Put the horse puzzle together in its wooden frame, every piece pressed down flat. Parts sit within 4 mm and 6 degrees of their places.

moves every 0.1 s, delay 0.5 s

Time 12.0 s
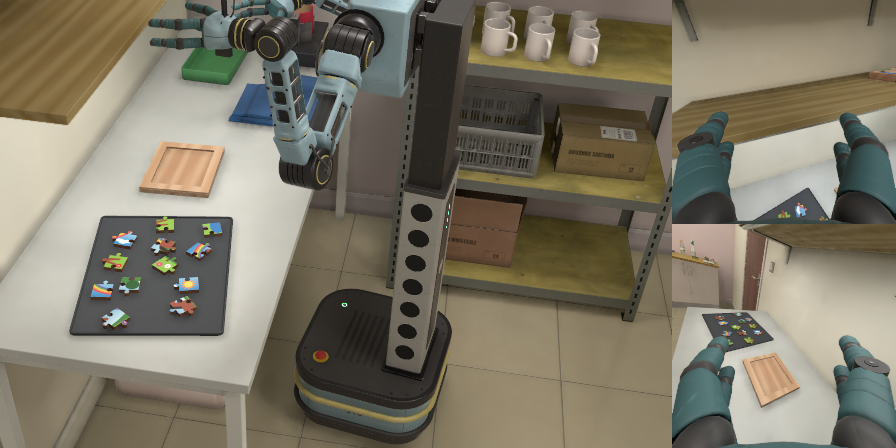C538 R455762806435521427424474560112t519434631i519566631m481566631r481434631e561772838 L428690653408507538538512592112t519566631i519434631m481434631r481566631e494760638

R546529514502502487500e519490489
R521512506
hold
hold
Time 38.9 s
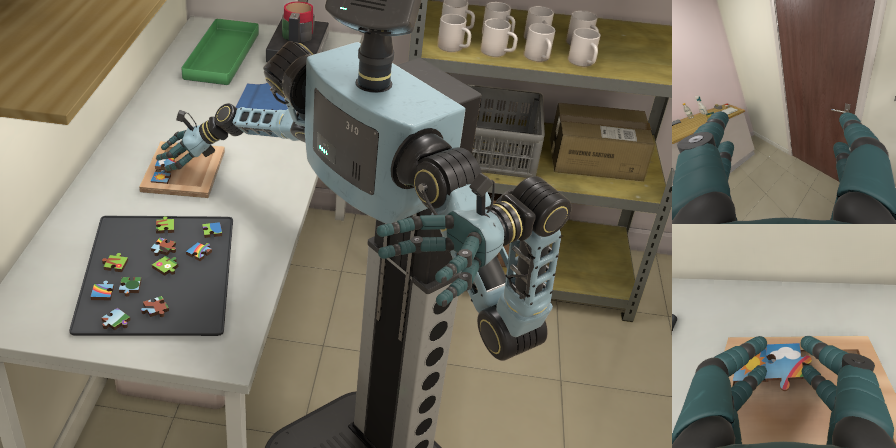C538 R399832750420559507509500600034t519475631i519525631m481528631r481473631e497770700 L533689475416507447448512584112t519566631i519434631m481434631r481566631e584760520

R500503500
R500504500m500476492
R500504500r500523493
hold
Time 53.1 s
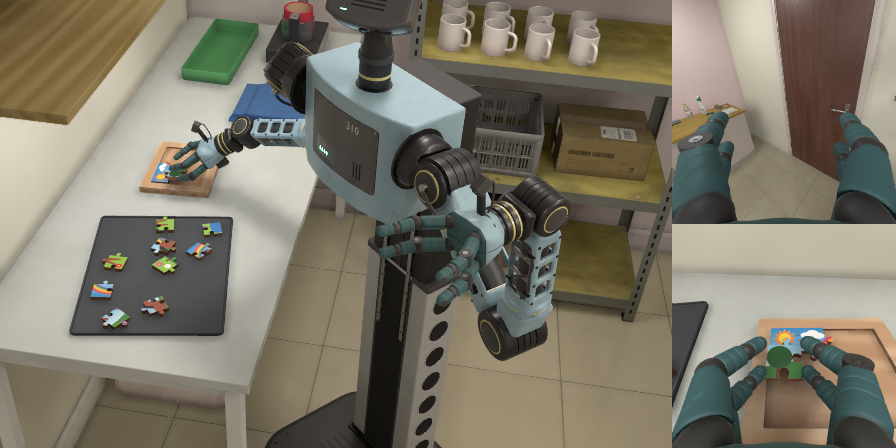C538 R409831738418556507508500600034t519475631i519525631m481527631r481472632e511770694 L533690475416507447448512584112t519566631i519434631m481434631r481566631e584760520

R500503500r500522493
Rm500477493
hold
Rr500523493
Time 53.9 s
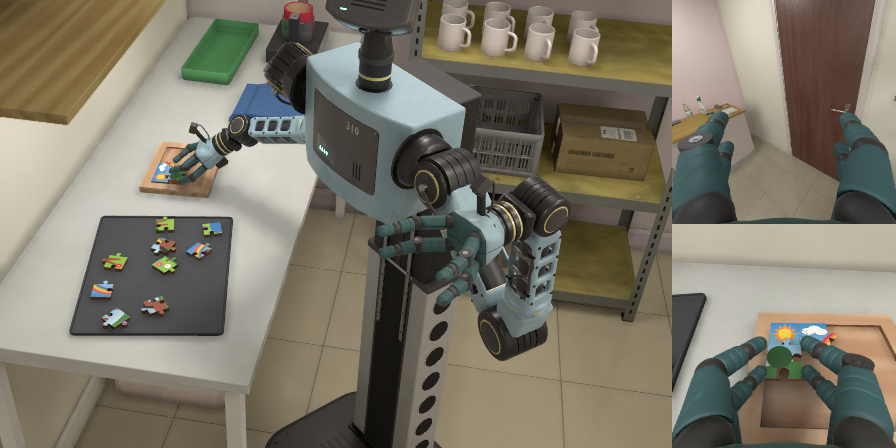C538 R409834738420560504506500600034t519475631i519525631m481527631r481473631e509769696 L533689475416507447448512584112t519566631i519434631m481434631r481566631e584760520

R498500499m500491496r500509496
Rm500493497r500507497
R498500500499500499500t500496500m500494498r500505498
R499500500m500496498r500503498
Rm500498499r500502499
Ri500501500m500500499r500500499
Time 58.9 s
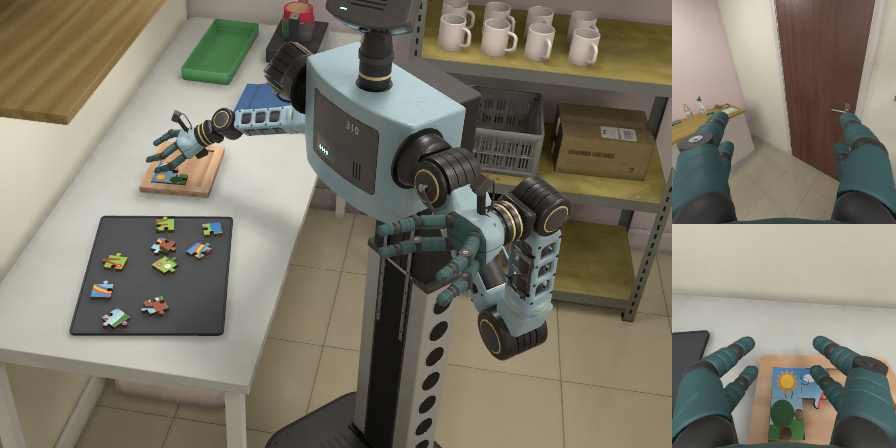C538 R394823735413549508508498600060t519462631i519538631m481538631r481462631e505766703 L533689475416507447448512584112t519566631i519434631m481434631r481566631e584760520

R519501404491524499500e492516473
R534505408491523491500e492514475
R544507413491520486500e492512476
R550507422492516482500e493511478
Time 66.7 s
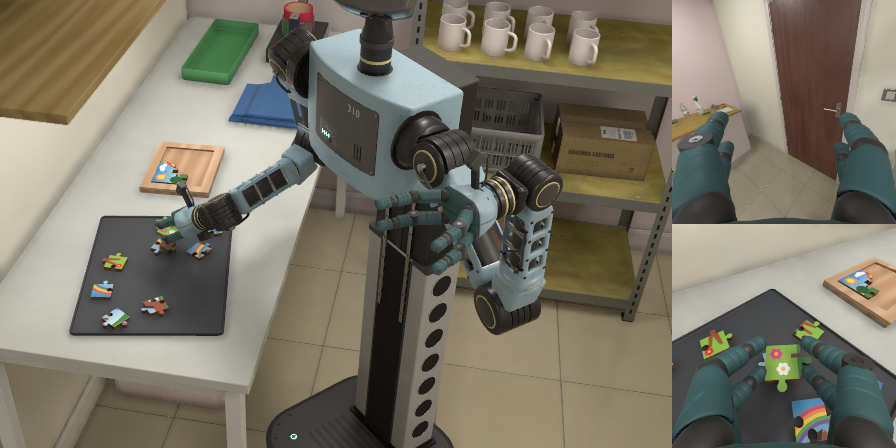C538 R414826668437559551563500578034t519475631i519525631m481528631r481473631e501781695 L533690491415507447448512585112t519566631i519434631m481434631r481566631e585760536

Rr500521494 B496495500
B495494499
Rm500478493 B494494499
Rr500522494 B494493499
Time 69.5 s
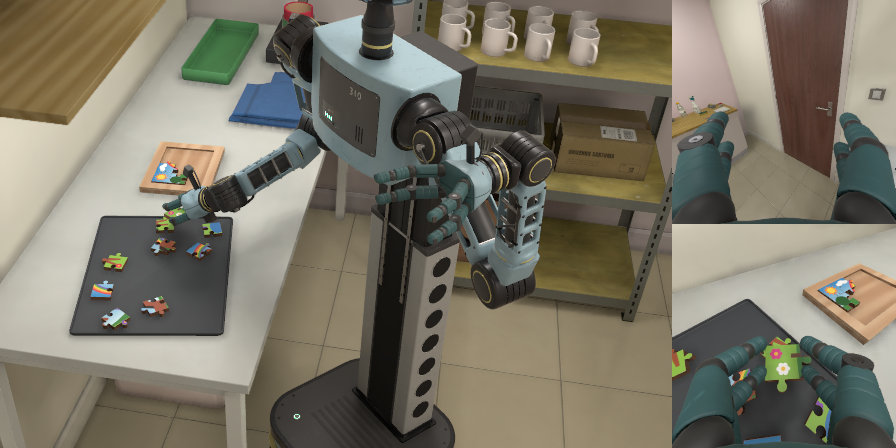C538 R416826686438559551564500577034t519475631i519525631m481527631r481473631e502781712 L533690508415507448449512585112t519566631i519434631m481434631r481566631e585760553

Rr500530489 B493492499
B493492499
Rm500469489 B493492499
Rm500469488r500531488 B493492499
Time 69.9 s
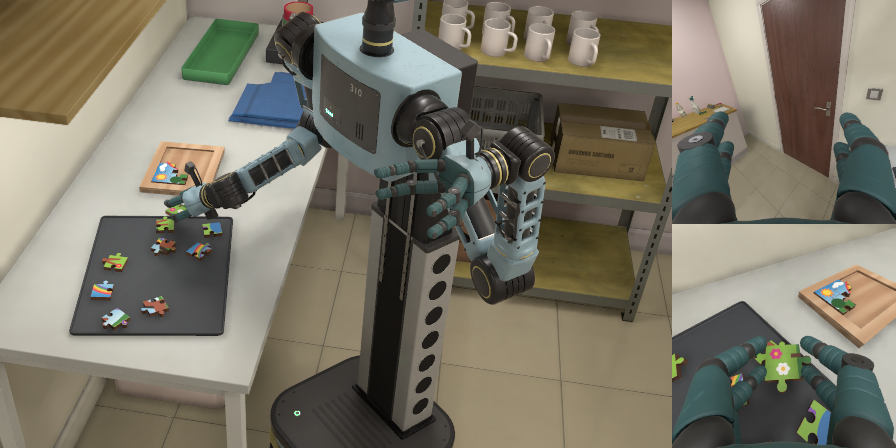C538 R416826689437559551564500577034t519475631i519525631m481527631r481473631e503781716 L534690511415507448449512585112t519566631i519434631m481434631r481566631e585760556

B494493499
B494493500
Rm500468488 B494494500
Rr500532488 B495494500
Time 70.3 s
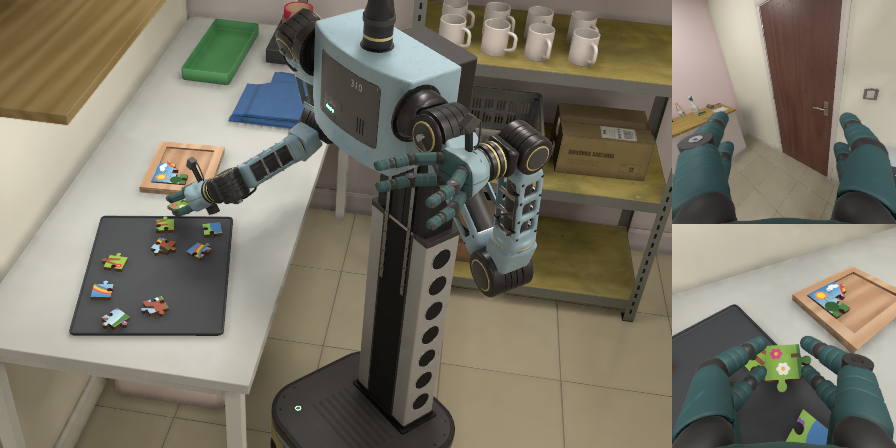C538 R417826694438559551564500577034t519475631i519525631m481527631r481473631e503781720 L534690516415507448449512585112t519566631i519434631m481434631r481566631e585760560

B496495499
Rm500468487r500532487 B497496499
Rm500467487r500533487 B498498500
hold
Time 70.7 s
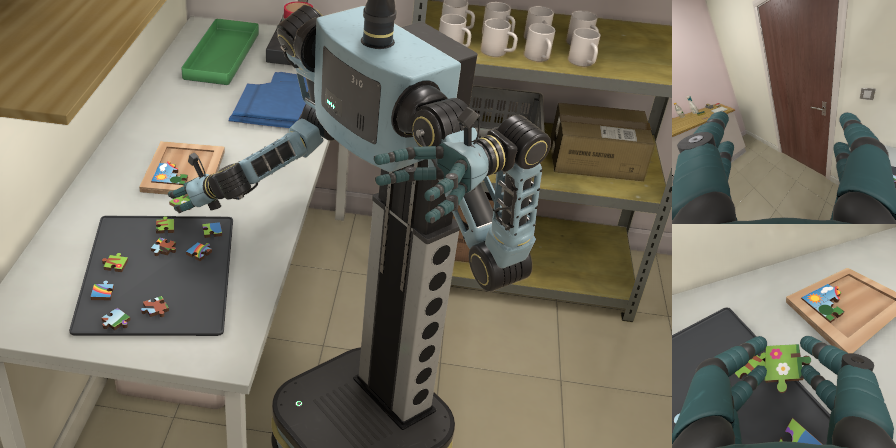C538 R417826698438559552564500577034t519475631i519525631m481527631r481473631e504781724 L534690520415507448449512585112t519566631i519434631m481434631r481566631e586760564

B499499500
hold
Rm500466486r500534486 B498498500
B498497500
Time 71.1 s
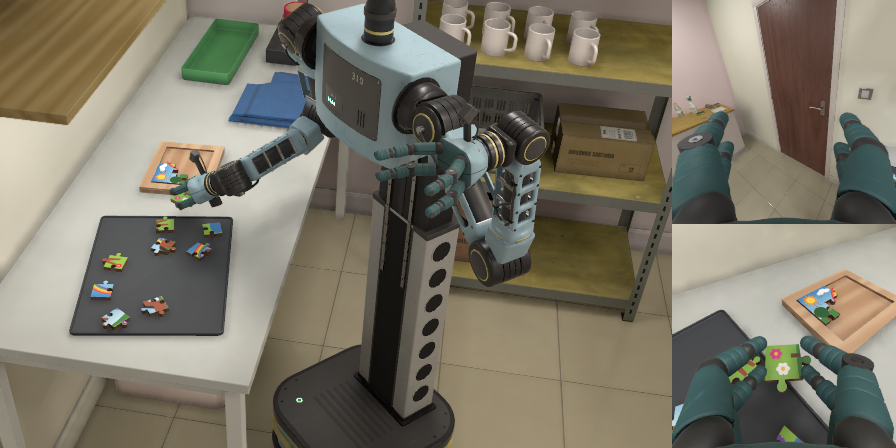C538 R417826702438559552564500577034t519475631i519525631m481527631r481473631e504781727 L534690523414507449450512586112t519566631i519434631m481434631r481566631e586760567

B496495500
Rr500535486 B496495499
B495494499
Rm500465485r500535485 B494493499
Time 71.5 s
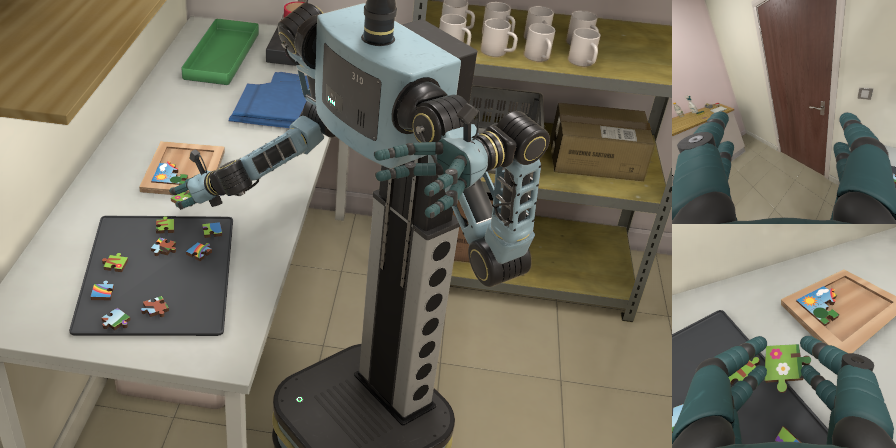C538 R417826702438559552564500577034t519475631i519525631m481527631r481473631e504781728 L534690523415507449450512586112t519566631i519434631m481434631r481566631e586760568

B493493500
B493493500
Rr500536485 B493492499
Rm500464485 B493491499
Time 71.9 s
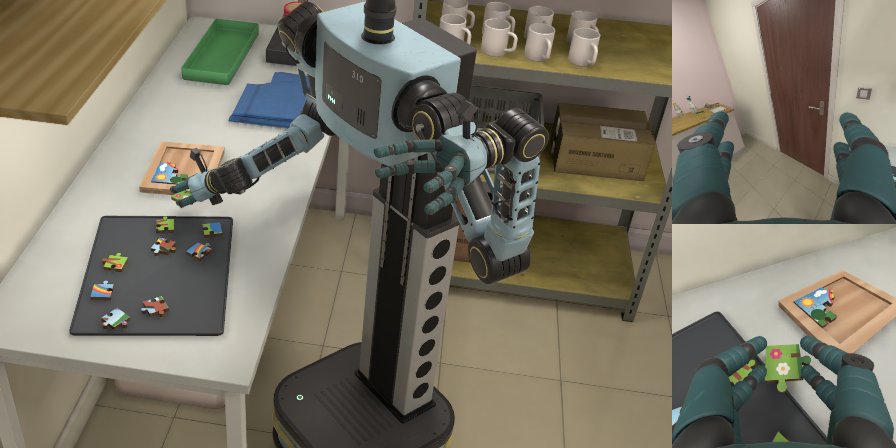C538 R418826704438559552564500577034t519475631i519525631m481527631r481473631e504781730 L534690525414507449450512586112t519566631i519434631m481434631r481566631e586760570

Rr500536484 B493492499
Rm500464484 B493492499
Rr500537484 B494492499
B494493500
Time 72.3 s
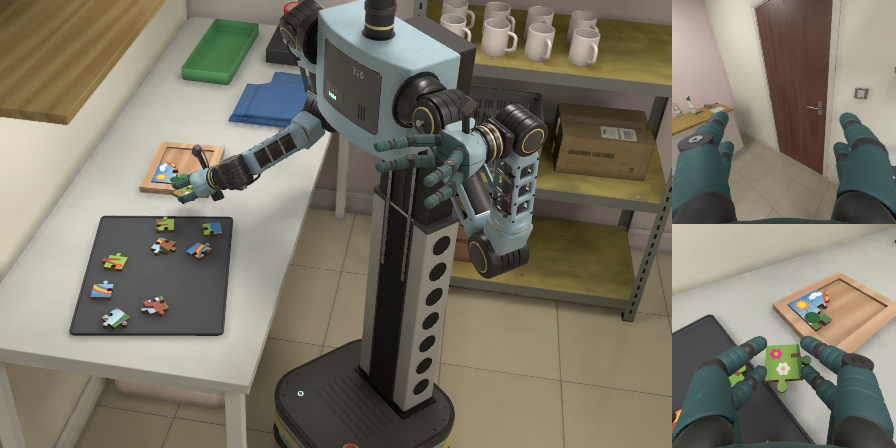C538 R418826708438559552564500577034t519475631i519525631m481527631r481473631e505781734 L534690529414507449450512586112t519566631i519434631m481434631r481566631e586760573

Rm500463484r500537483 B494494500
B495494500
Rm500463483 B496495499
Rr500538483 B497496499
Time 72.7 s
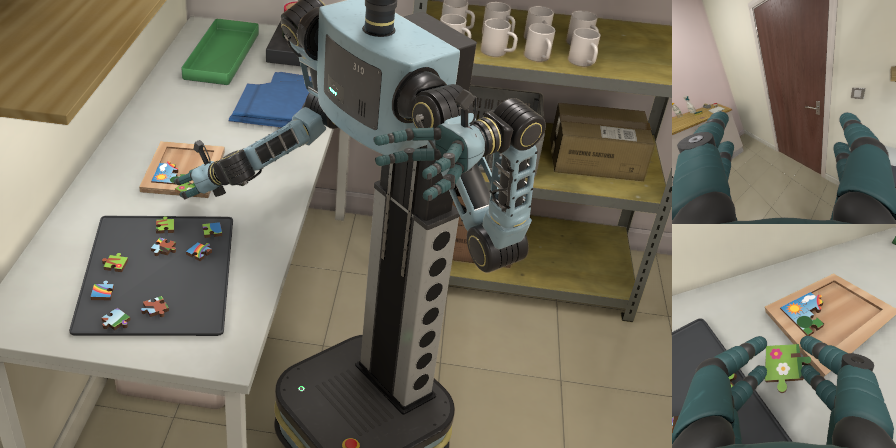C538 R419826713438559552564500576034t519475631i519525631m481527631r481473631e505781738 L534690534414507449450512586112t519566631i519434631m481434631r481566631e586760578

Rm500462483 B497497500
hold
hold
Rm500462482r500538482 B500499499
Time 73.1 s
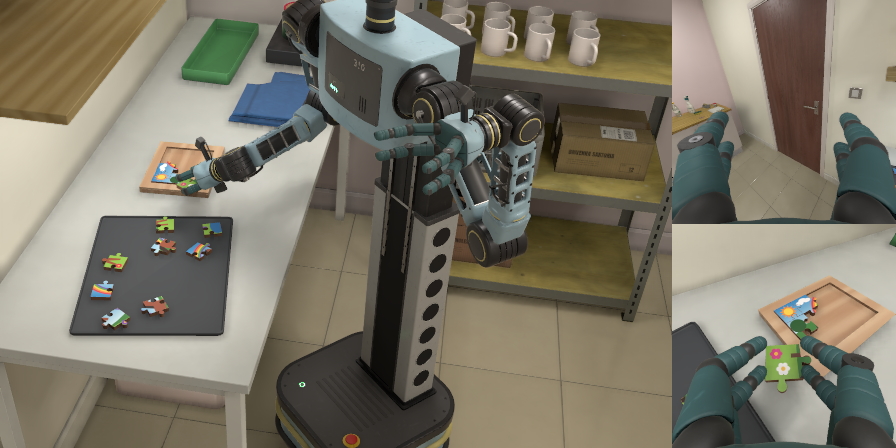C538 R419826717438559552565500576034t519475631i519525631m481527631r481473631e506781742 L534690537414507449450512586112t519566631i519434631m481434631r481566631e586760581

B499498499
Rm500461482r500539482 B497497500
B496496500
B496495500
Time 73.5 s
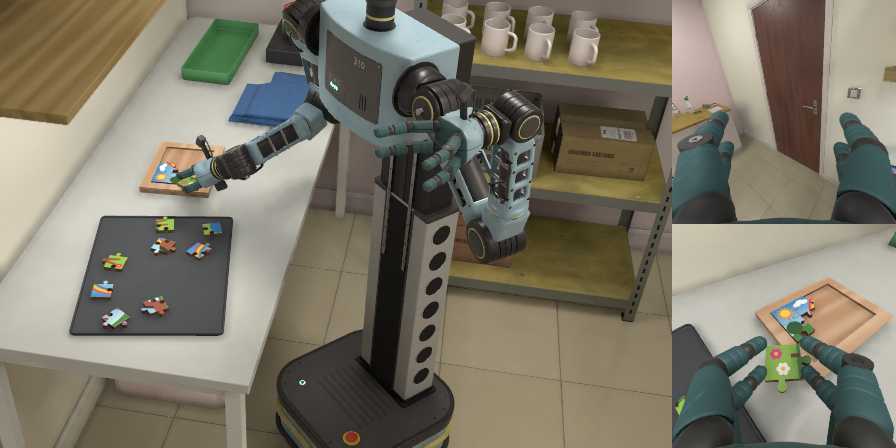C538 R419826719438559552565500576034t519475631i519525631m481527631r481473631e506781744 L534690539414507449450512586112t519566631i519434631m481434631r481566631e587760583

B495495499
B494494499
B494493499
B494492500
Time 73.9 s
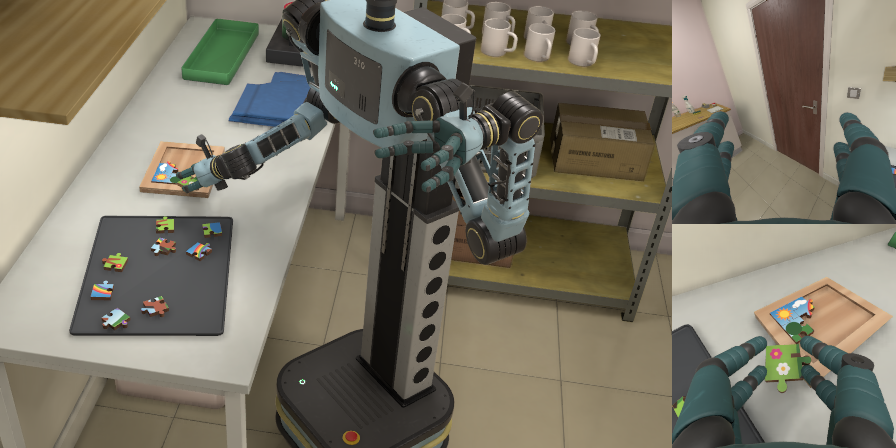C538 R419826719438559552565500576034t519475631i519525631m481527631r481473631e506781745 L534690540414507449450512586112t519566631i519434631m481434631r481566631e586760584

B493492500
B493492499
B493492499
B493492499
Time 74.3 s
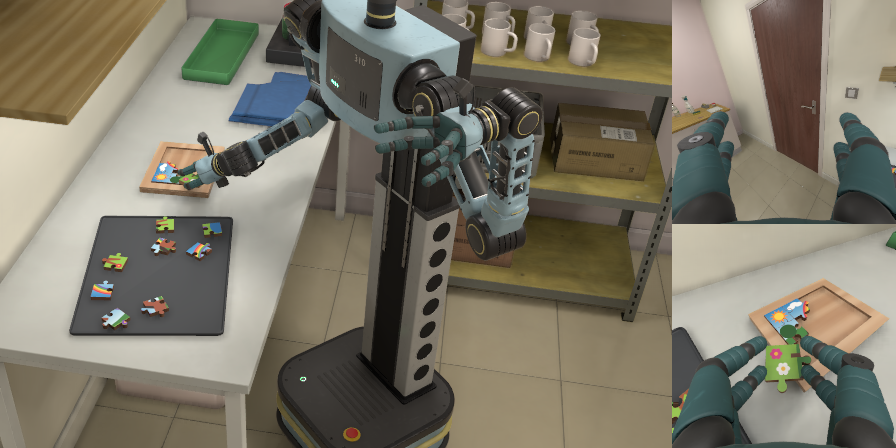C538 R420826723438559552565500576034t519475631i519525631m481527631r481473631e507781748 L534690543414507449450512586112t519566631i519434631m481434631r481566631e587760587

B493492500
B494492499
B494493499
B495494499
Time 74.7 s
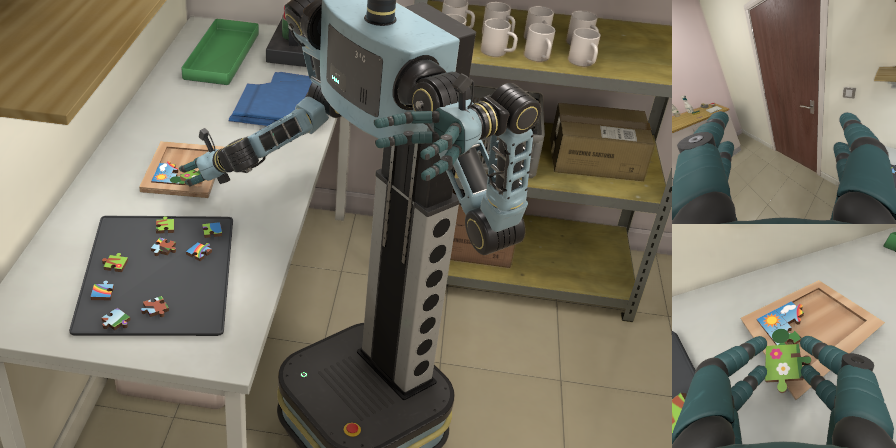C538 R420826727438559552565500576034t519475631i519525631m481527631r481473631e507781752 L534690547414507450451512586112t519566631i519434631m481434631r481566631e587760591

B495495500
B496496500
B497497500
B498497500
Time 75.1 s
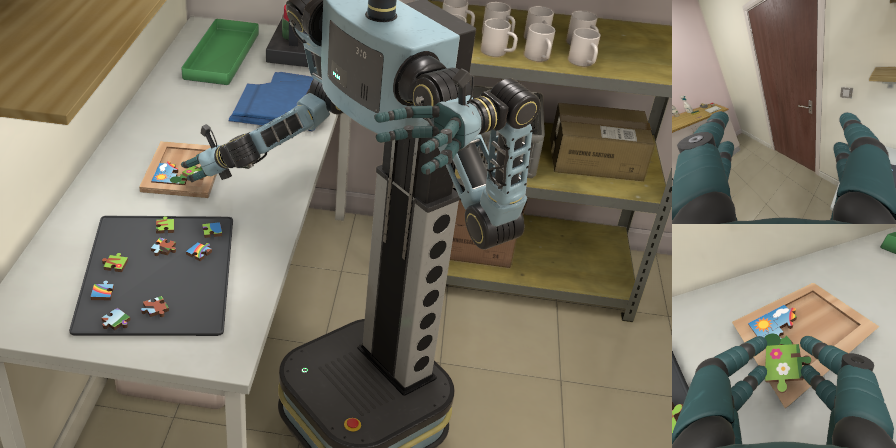C538 R421826732438559552565500576034t519475631i519525631m481527631r481473631e507781757 L535690552414507450451512586112t519566631i519434631m481434631r481566631e587760595

hold
hold
B499499500
B498498500
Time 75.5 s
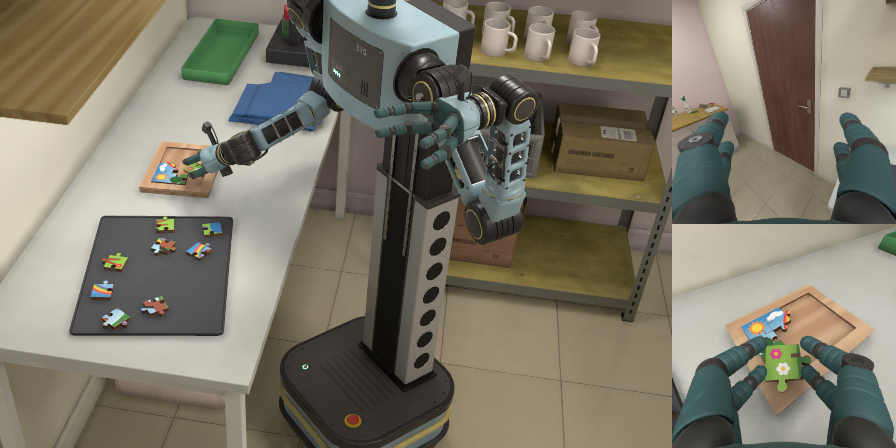C538 R421826735439559552565500576034t519475631i519525631m481527631r481473631e508781760 L535690555414507450451512586112t519566631i519434631m481434631r481566631e587760598

B497497499
B497496499
B496495499
B495494500
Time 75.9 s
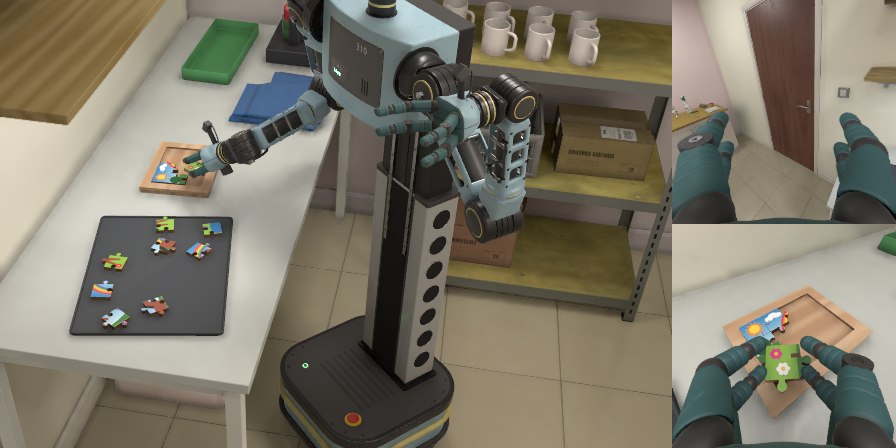C538 R421826736439559552565500576034t519475631i519525631m481527631r481473631e508781761 L535690556414507450451512586112t519566631i519434631m481434631r481566631e587760599

B494493500
B493492500
B493492499
B493492499
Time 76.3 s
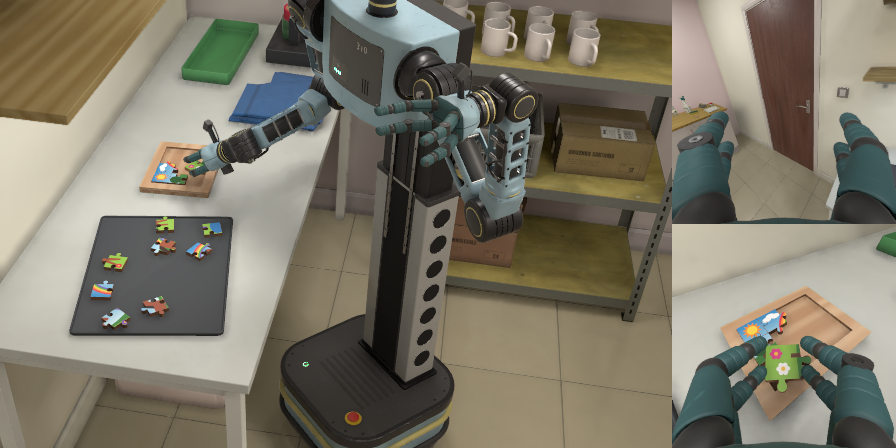C538 R421826738439559553565500576034t519475631i519525631m481527631r481473631e508781762 L535690557414507450451512586112t519566631i519434631m481434631r481566631e587760601

B493492499
B493492499
B493492499
B494492500
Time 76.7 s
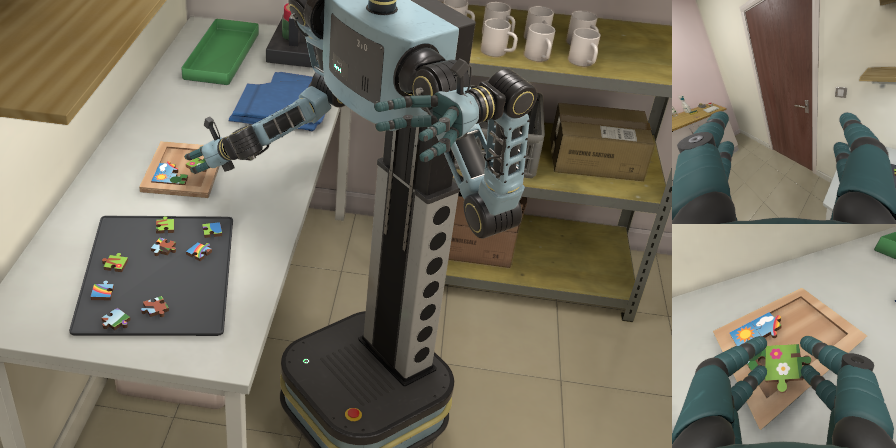C538 R421826741439559553565500576034t519475631i519525631m481527631r481473631e509781766 L535690561414507450451512586112t519566631i519434631m481434631r481566631e588760604

B494493500
B494494499
B495495499
B496495500
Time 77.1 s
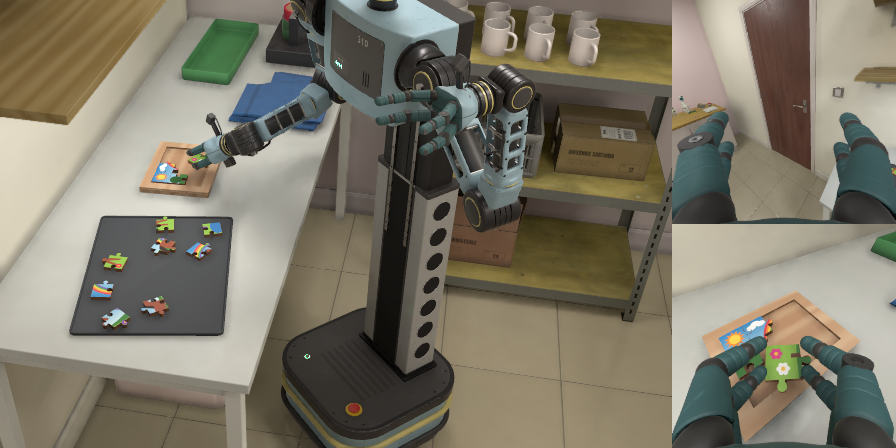C538 R422826746439559553566500576034t519475631i519525631m481527631r481473631e509781770 L535690565414507450451512586112t519566631i519434631m481434631r481566631e588760609

B497496500
B497497500
hold
B498498500
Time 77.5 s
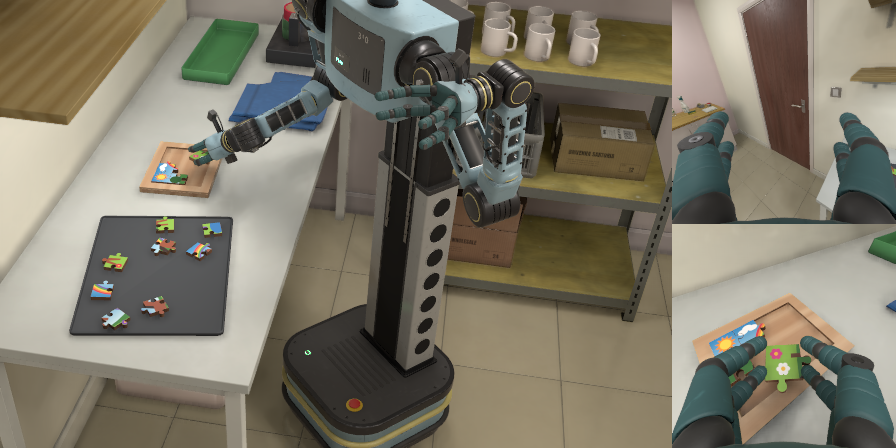C538 R423826750439559553566500575034t519475631i519525631m481527631r481473631e510781774 L535690569413507450451512587112t519566631i519434631m481434631r481566631e588760612

B493492499
B485482498
B480477498
B483480498
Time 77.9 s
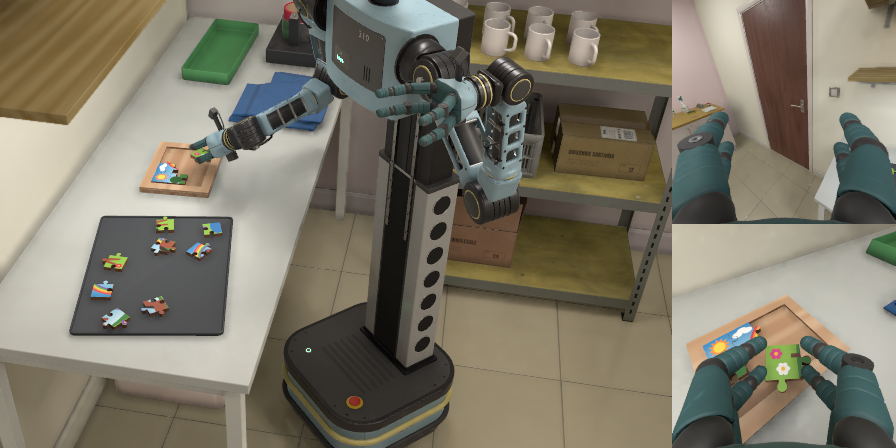C538 R423826753439559553566500575034t519475631i519525631m481527631r481473631e510781777 L535690572413507450451512587112t519566631i519434631m481434631r481566631e588760615

B491490499
hold
hold
hold
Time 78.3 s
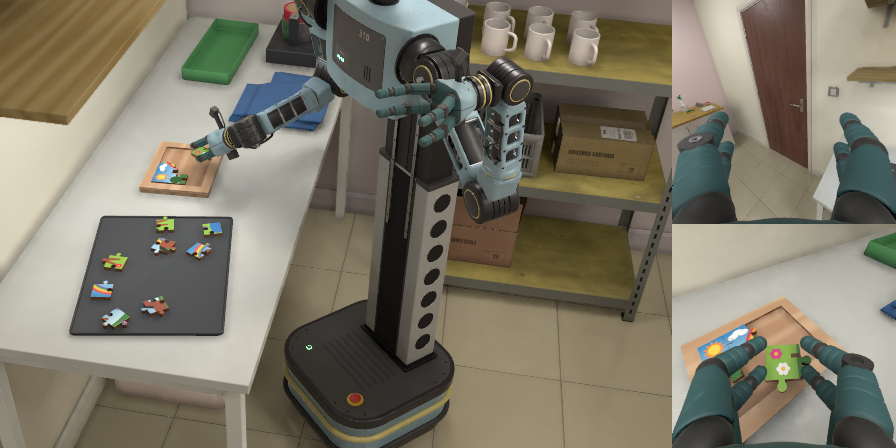C538 R423826756439559554566500575034t519475631i519525631m481527631r481473631e511781781 L535691574413508451452511587112t519566631i519434631m481434631r481566631e589760619

hold
hold
hold
hold
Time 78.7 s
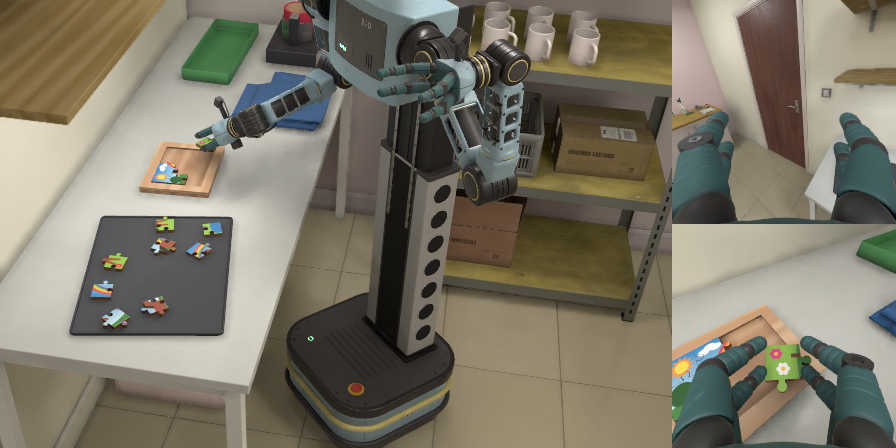C538 R425827767439559553566501575034t519475631i519525631m481527631r481473631e512781789 L536688586413507451452513587112t519566631i519434631m481434631r481566631e589760626

hold
hold
hold
hold
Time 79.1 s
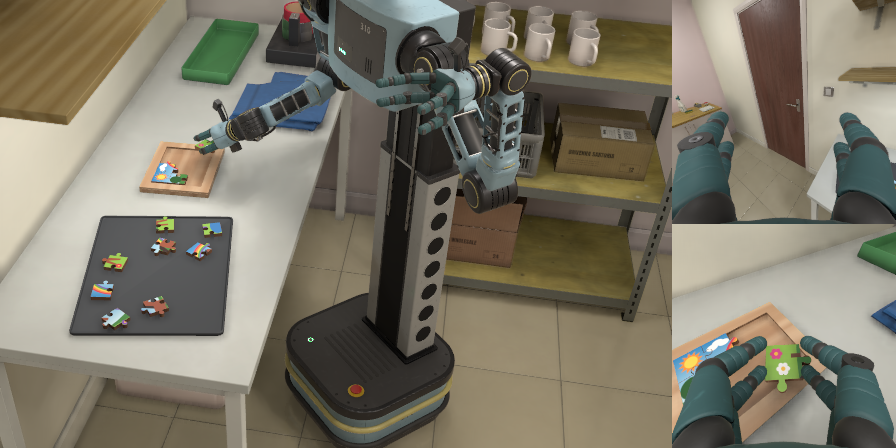C538 R424826764439559553566500575034t519475631i519525631m481527631r481473631e512781788 L536690582413507451452512587112t519566631i519434631m481434631r481566631e589760625

hold
hold
R500500500500498500500
R500500499500496500500
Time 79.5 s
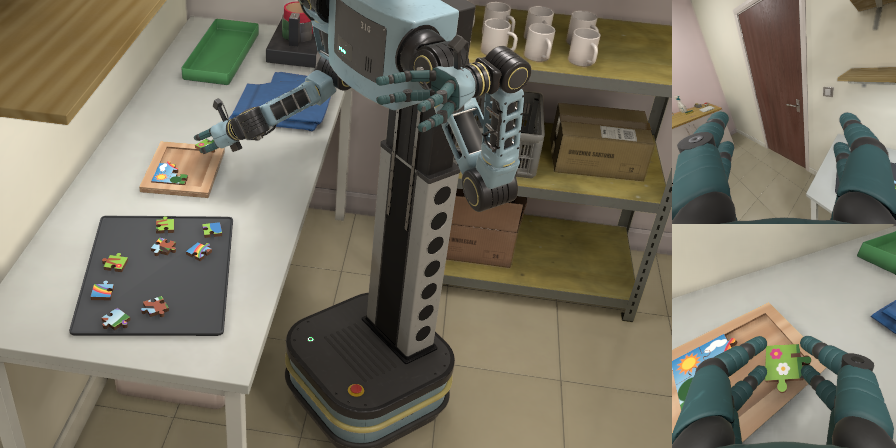C538 R424826764439559553566500575034t519475631i519525631m481527631r481473631e512781788 L536690583413507451452512587112t519566631i519434631m481434631r481566631e589760626

R499500498500492500500
R498500497500489500500
R498500496500484500500
R498500494500479500500
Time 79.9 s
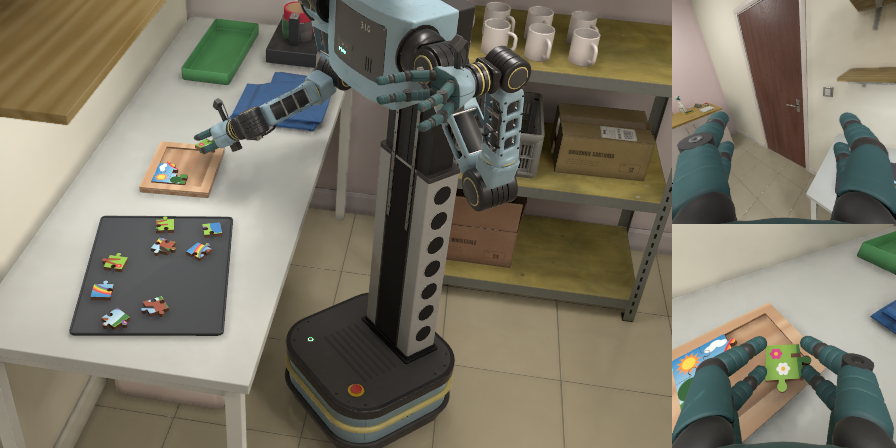C538 R424826765439559553566500575034t519475631i519525631m481527631r481473631e512781788 L536690583413507451452512587112t519566631i519434631m481434631r481566631e589760626

R497500493500476500500
R497500492500475500500
R497500493500475500500
R497500492500475500500
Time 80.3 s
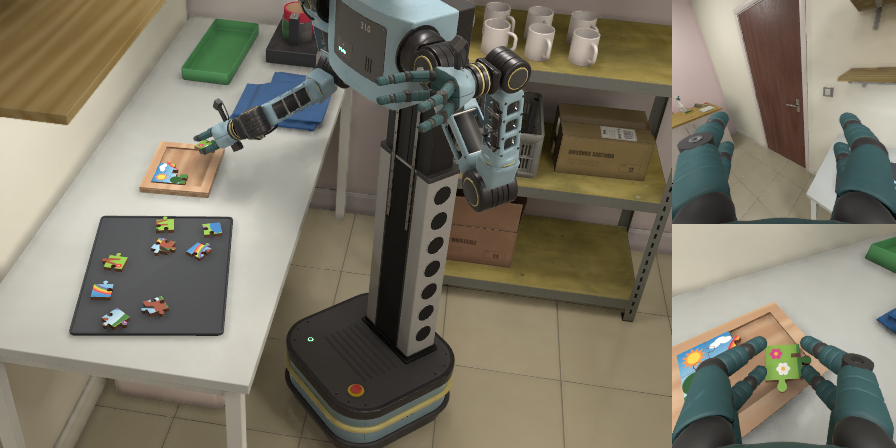C538 R424826764436559549561500579034t519475631i519525631m481527631r481473631e512780790 L536690583413507451452512587112t519566631i519434631m481434631r481566631e589760626

R497500492499474500500
R497500492499474500500
R497500492499474500500
R497500492500475500500
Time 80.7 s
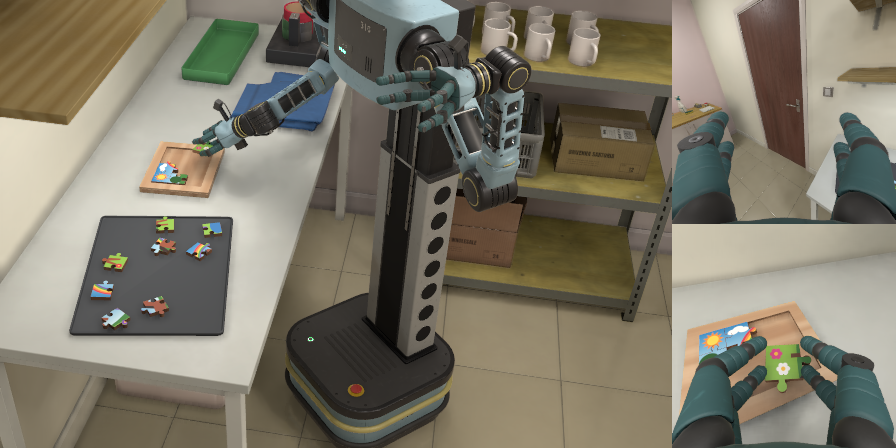C538 R423826761426559533540500592034t519475631i519525631m481527631r481473631e512776800 L536690583413507451452512587112t519566631i519434631m481434631r481566631e589760626

R497500492500475500500
R497500492500475499500
R497500493500475499500
R497500493500475500500
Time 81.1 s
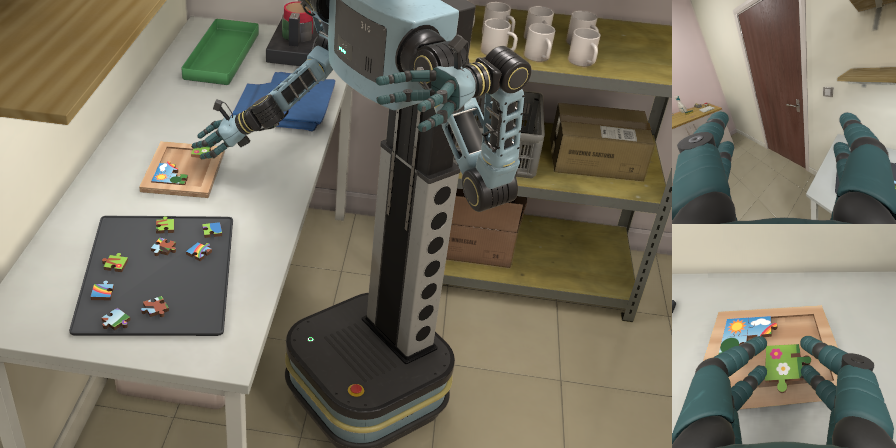C538 R422826758420559510513500599034t519475631i519525631m481527631r481473631e510770810 L536690583413507451452512587112t519566631i519434631m481434631r481566631e589760626

R497500492500475500500
R497500492500475500500
R497500492500474500500
R496499492500474500500
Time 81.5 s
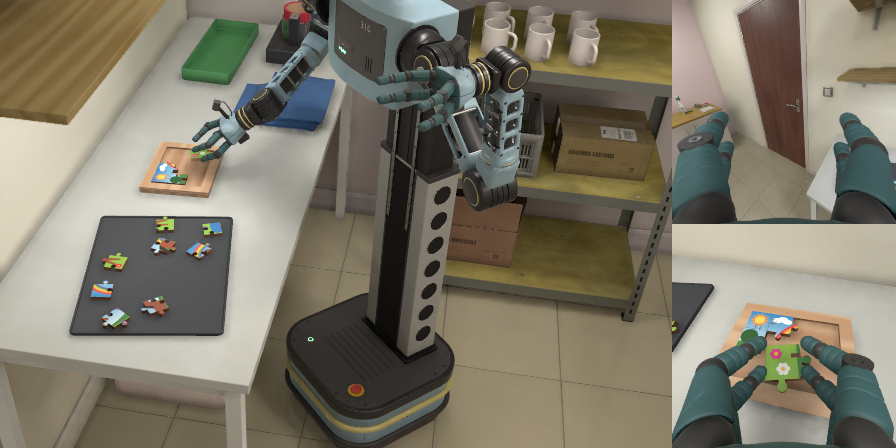C538 R421826754420559488485500599034t519475631i519525631m481527631r481473631e504763819 L536690583413507451452512587112t519566631i519434631m481434631r481566631e589760626

R497500492500474500500
R497500492500475499500
R497500492500475499500
R496499492500475500500
